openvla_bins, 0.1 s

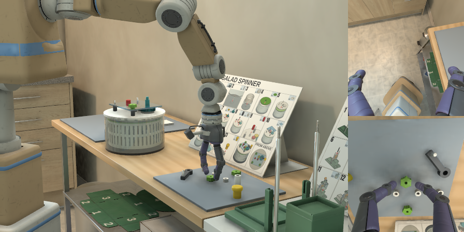R 109 164 1478, 1 98 21, -43 -18 88, 41, tips 0 -29 146, 0 28 146. L -636 -163 2010, -15 78 60, 94 -8 34, 126, tips 0 95 133, 0 -94 134. Base. Camera 500, -1 -98 -21

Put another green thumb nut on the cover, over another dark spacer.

128 130 128 128 128 128 82 128 128 128 128 128 128 128 128 128 128 128 128 255 128 128 128 128 128 128 128 128 128
